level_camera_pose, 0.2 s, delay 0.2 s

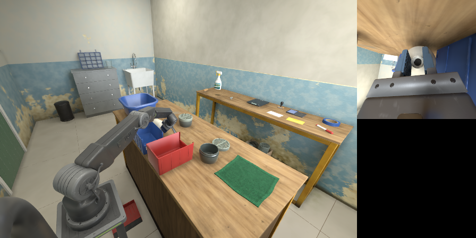R -99 580 962, -33 76 56, -64 26 -73, 27. Camera 636, 0 46 89, 100 0 0
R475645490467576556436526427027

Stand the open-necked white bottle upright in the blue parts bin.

R477626491469573561435531431000
